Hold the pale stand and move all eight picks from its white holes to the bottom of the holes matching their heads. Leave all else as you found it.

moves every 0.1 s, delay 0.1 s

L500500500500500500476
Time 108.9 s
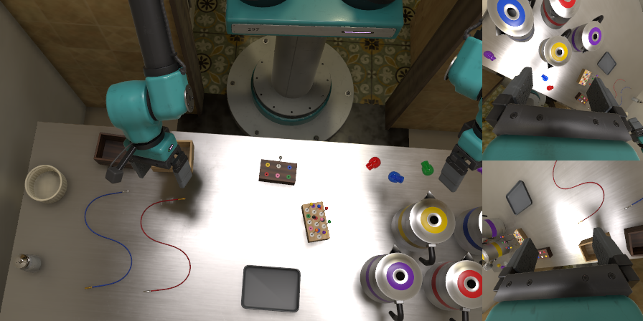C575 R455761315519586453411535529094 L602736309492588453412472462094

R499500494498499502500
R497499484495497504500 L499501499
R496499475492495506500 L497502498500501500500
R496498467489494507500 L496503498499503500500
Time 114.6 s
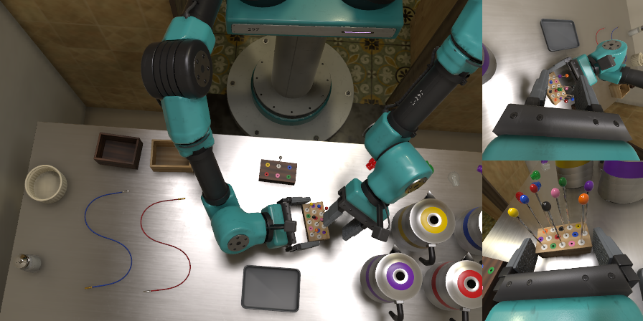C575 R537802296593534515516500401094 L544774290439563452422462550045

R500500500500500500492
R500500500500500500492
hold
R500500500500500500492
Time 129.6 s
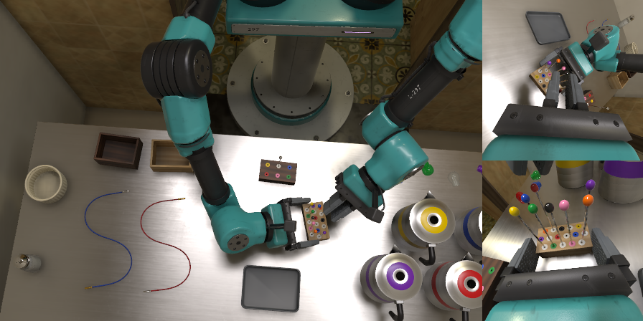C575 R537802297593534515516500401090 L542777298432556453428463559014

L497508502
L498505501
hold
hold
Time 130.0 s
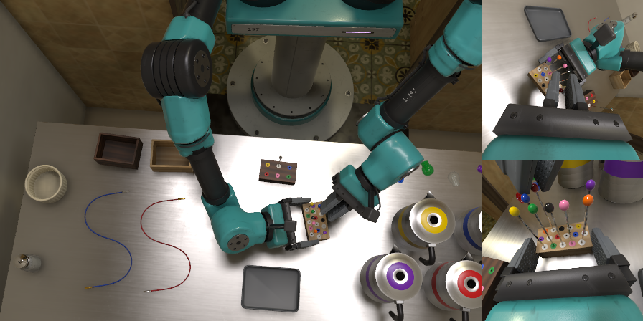C575 R537802297593534515516500401090 L541780299432556453428463559014

L500500500500500500497
hold
L500500500500500500497
hold
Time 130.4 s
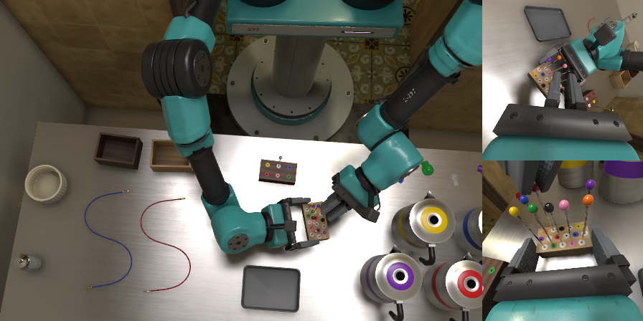C575 R537802297593534515516500401090 L541780299432556453428463559007

L500500500500500500497
hold
L500499500
L499497500
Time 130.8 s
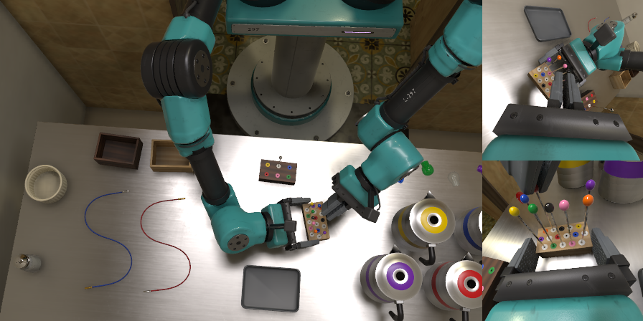C575 R537802297593534515516500401090 L541780299432556453428463559006

L499493500
L499487499
L500483499
L500484500
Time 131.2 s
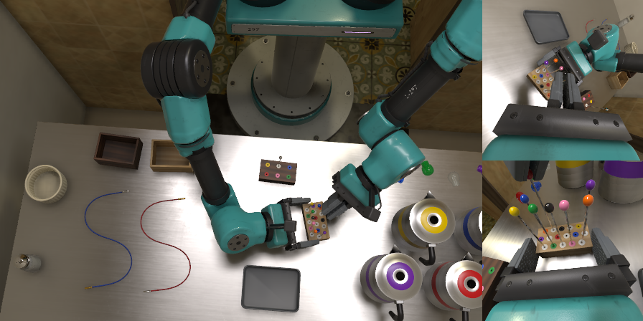C575 R537802297593534515516500401090 L541776298432556453428463559006

L499488500
L496493497
L493498495
L492501495
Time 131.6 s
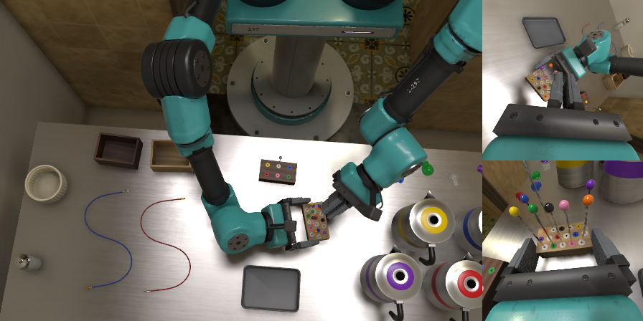C575 R537802297593534515516500401090 L539771298432556453428463559006

L493502496
L496503497
L498503499
hold
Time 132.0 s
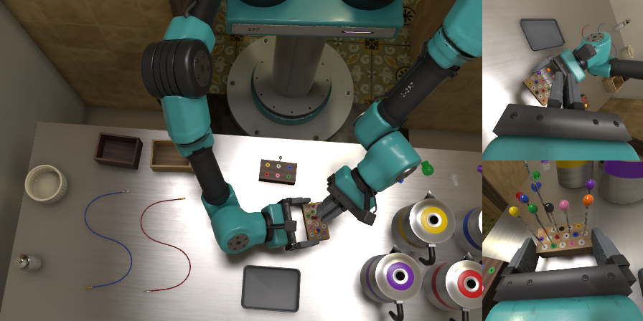C575 R537802297593534515516500401090 L537772296432556453428463559006

L500501500
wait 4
L500501500
L500503499
L500504499
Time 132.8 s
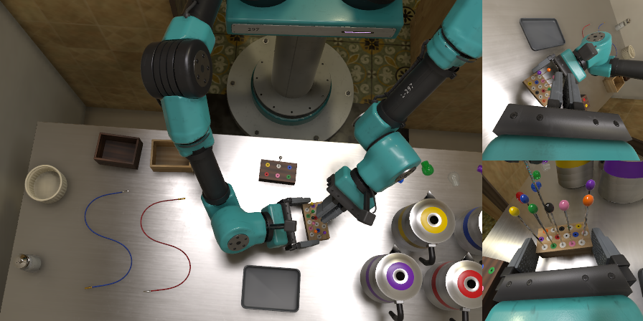C575 R537802297593534515516500401090 L537773296432556453428463559006

L500505500
L500506500
L500506500
L500505500
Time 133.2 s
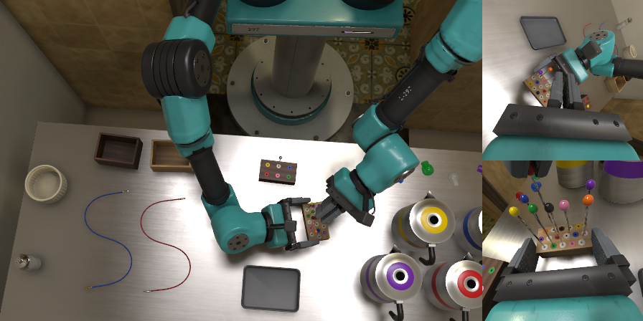C575 R537802297593534515516500401090 L537775296432556453428463559006

L500505500
L500506500
L500506500
L501505500
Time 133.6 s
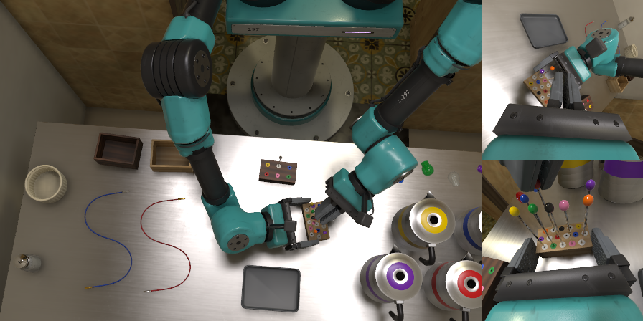C575 R537802297593534515516500401090 L537778296432556453428463559006

L501505500
L500504500
L500503500
hold
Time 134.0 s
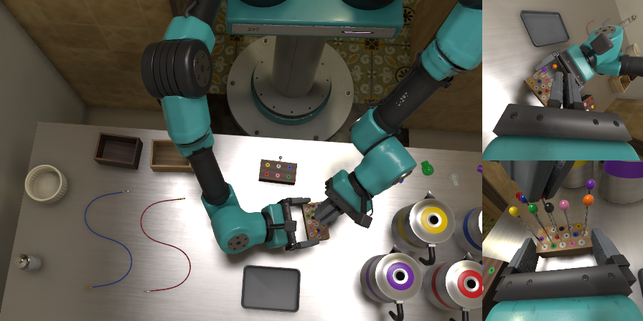C575 R537802297593534515516500401090 L537780296432556453428463559006

hold
L500500500500500500508
hold
L500498500
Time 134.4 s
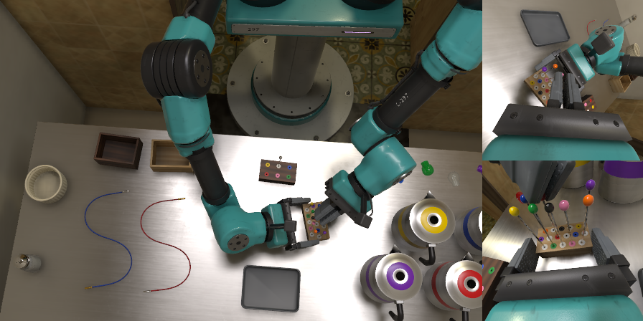C575 R537802297593534515516500401090 L537780296432556453428463559010

L501495499
L503491498
L503488496
L502487495500498500500
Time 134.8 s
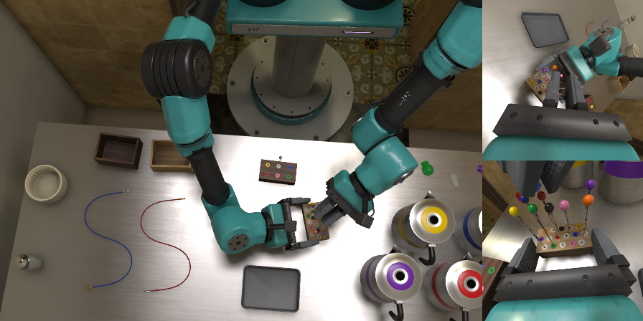C575 R537802297593534515516500401090 L538778296432556453428463559014

L498492494500494500500
L493497494500492500500
L492501496500493500500
L495503498500495500500
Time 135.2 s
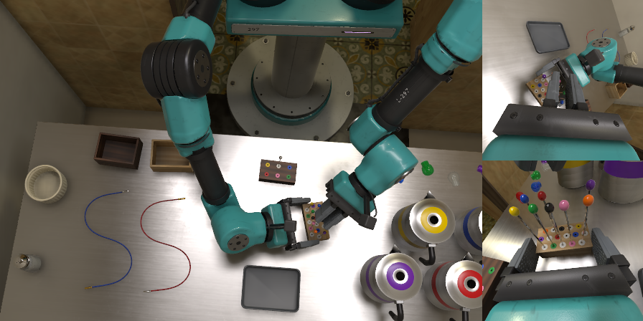C575 R537802297593534515516500401090 L537774293435556448424462554014

L496505500
L497507501
L497509502
L497510502
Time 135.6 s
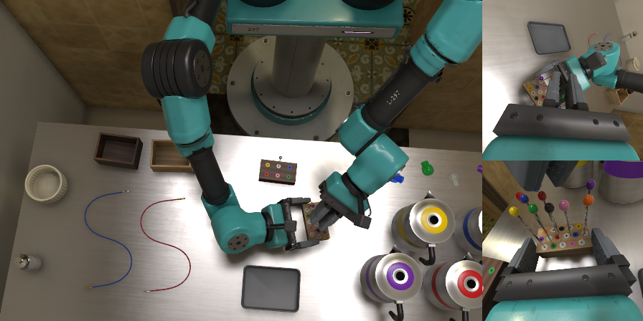C575 R537802297593534515516500401090 L535776293438556445422462550014

L498507502
L499505501
hold
hold
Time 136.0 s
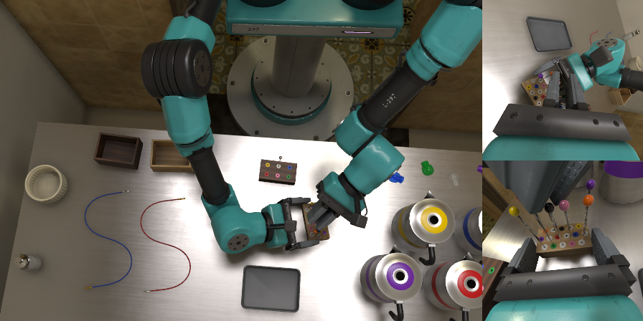C575 R537802297593534515516500401090 L534780294438556445422462550014

L500500500500500500497
hold
L500500500500500500497
hold
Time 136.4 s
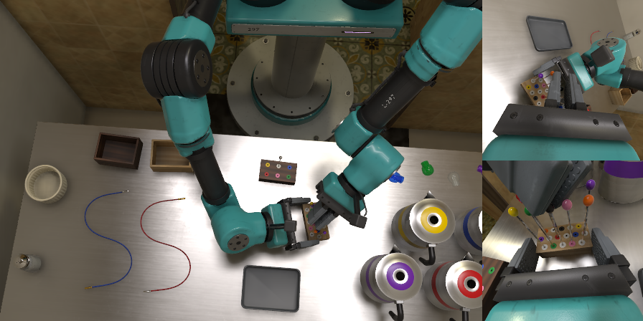C575 R537802297593534515516500401090 L534780294438556445422462550011

L500500500500500500497
hold
L500499500
L500495501
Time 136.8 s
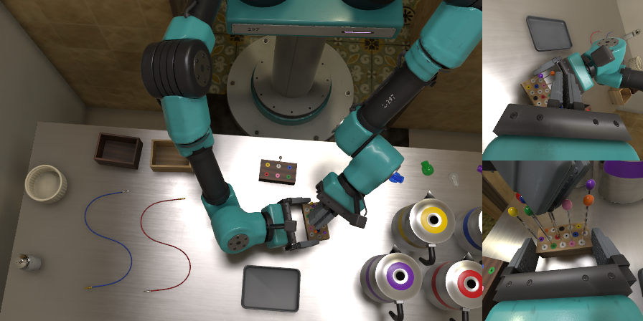C575 R537802297593534515516500401090 L534780294438556445422462550006

L501490501
L501481501
L500472500
L500464500
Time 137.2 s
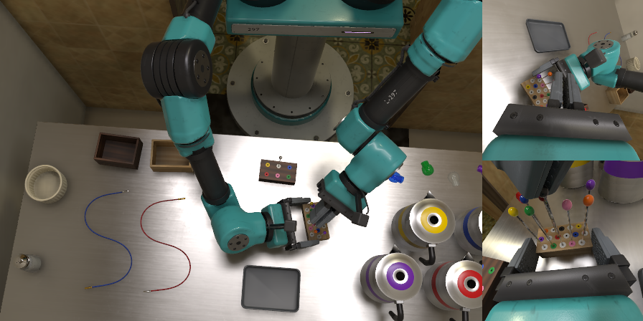C575 R537802297593534515516500401090 L534775294438556445422462550006

L500461500
L500462500
L501469500
L506478501
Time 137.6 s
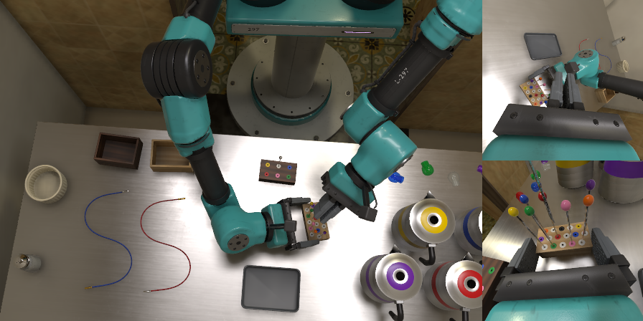C575 R537802297593534515516500401090 L534759294438556445422462550006

L511486502
L516495502
L518501502
L512509502
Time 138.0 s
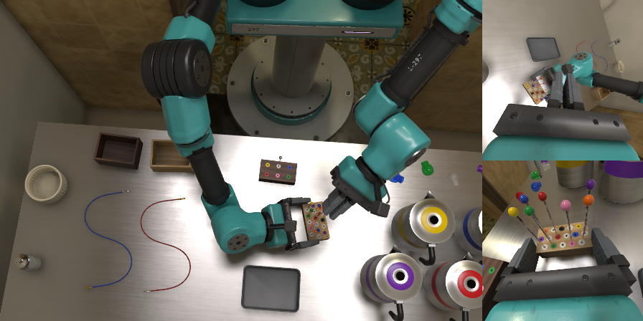C575 R537802297593534515516500401090 L539752295438556445422463550006

L505518501
L501528500
L500533500
L500532500
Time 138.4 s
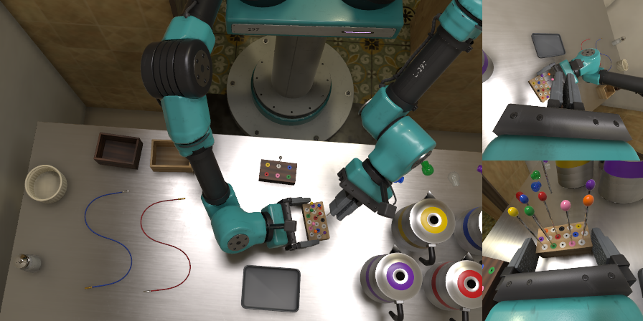C575 R537802297593534515516500401090 L542760295438556445422462550006

L500529500
L500520500
L500510500
L500504500
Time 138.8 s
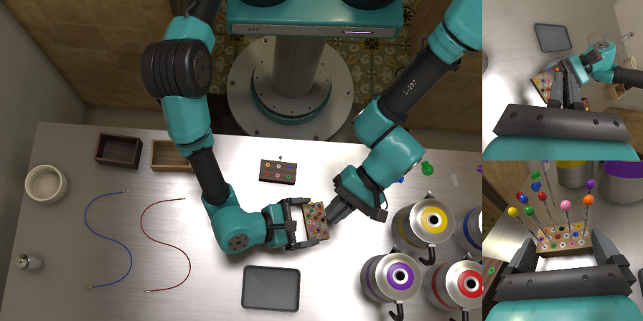C575 R537802297593534515516500401090 L542772295438556445422462550006

hold
hold
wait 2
L501500500
L501502500
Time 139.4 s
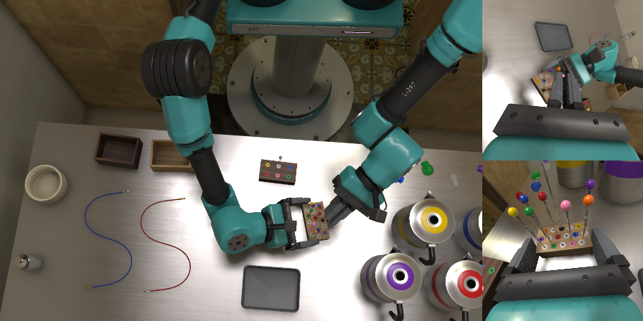C575 R537802297593534515516500401090 L542773295438556445422462550006

L500504500
L500506500
L500506500
L500506500
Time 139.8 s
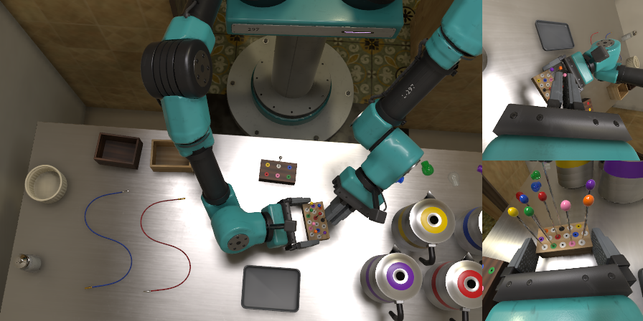C575 R537802297593534515516500401090 L542775295438556445422462550006

L500505500
L500505500
L499505500
L500506500
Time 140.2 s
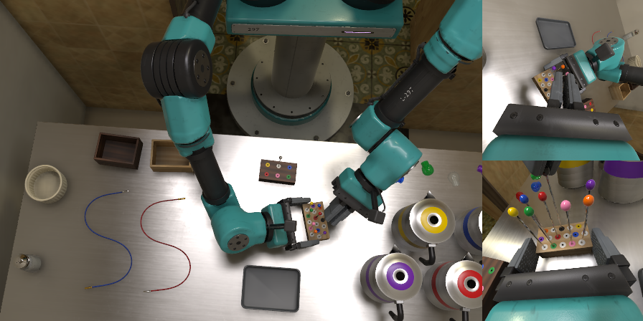C575 R537802297593534515516500401090 L542777295438556445422462550006

L500505500
L500505500
L500504500
L500503500
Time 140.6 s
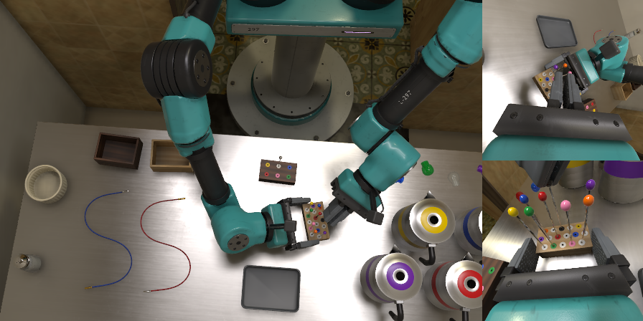C575 R537802297593534515516500401090 L542779295438556445422462550006

hold
hold
L500499500500500500508
L500498500
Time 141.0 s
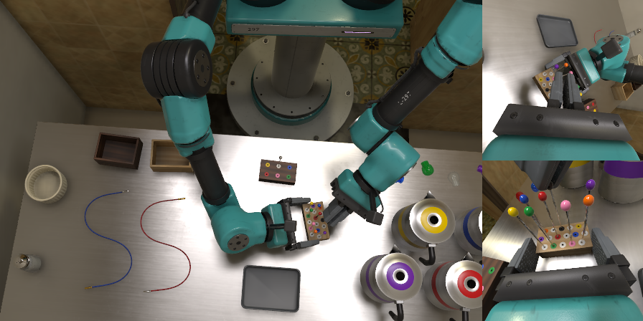C575 R537802297593534515516500401090 L542780295438556445422462550006

L502495499
L503492498
L503489498
L502487500
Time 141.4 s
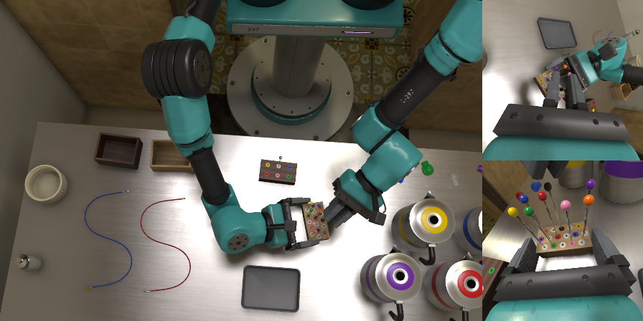C575 R537802297593534515516500401090 L543777295438556445422462550014

L496492507
L489498513
L489501512
L493502507
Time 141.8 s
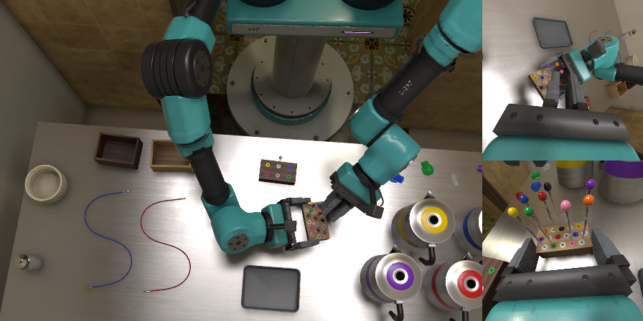C575 R537802297593534515516500401090 L540774298438556445422462550014

L495505504
L496508503
L497510502
L497510502
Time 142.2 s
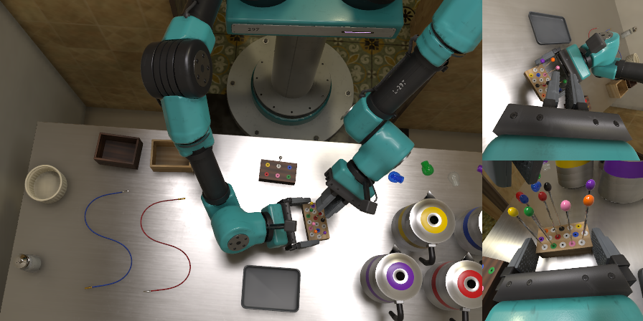C575 R537802297593534515516500401090 L538777300438556445422462550014

L498507501
L498504501
hold
L500501500
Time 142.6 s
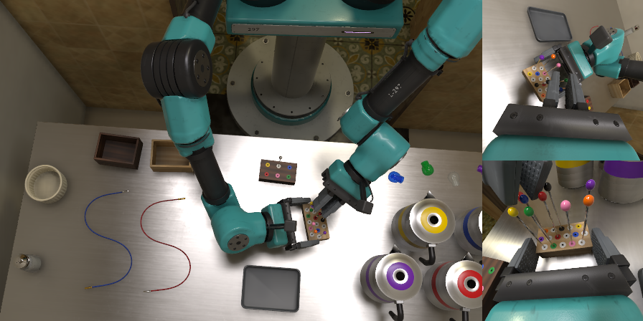C575 R537802297593534515516500401090 L537780301438556445422462550014

L501501500500500500497
hold
L500500500500500500497
hold
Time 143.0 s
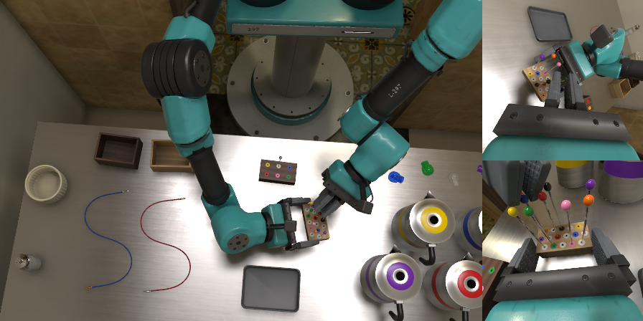C575 R537802297593534515516500401090 L538780300438556445422462550008

L500500500500500500497
hold
hold
hold
L499495499
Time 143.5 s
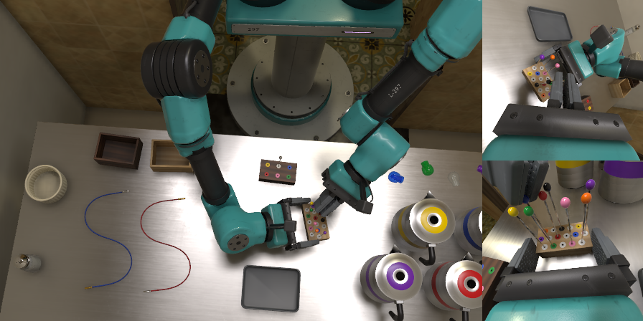C575 R537802297593534515516500401090 L538780300438556445422462550006

L499489499
L499480499
L500472499
L500465500
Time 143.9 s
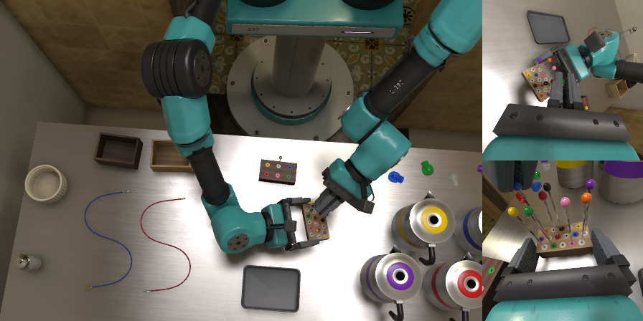C575 R537802297593534515516500401090 L537775300438556445422462550006

L500460500
L499462500
L500468498
L501478491
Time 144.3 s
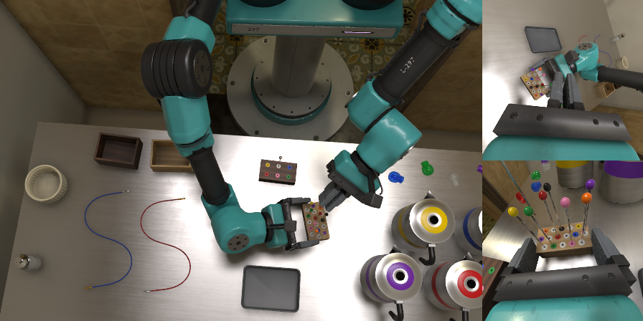C575 R537802297593534515516500401090 L537759300438556445422462550006

L503487483
L504496477
L504501476
L503509484
